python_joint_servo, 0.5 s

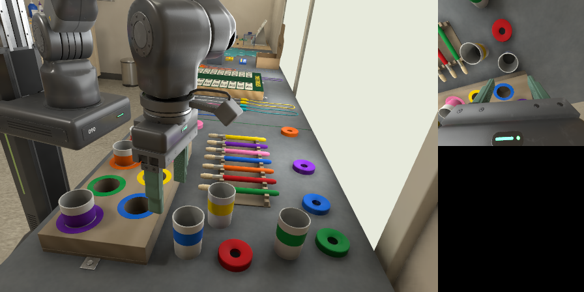R joints 28 50 74 0 56 -28, 532 -321 124, -1 0 -100, 0 -100 0, 72. Torso joints 458. Camera 693 -635 382, -23 86 -46, 95 30 7
arm.servo_j([0.482, 0.872, 1.298, -0.001, 0.976, -0.484])
arm.gripper.move(0.072)
torso.move(0.458)

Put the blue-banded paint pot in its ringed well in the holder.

arm.servo_j([0.449, 0.909, 1.215, 0.002, 1.018, -0.452])
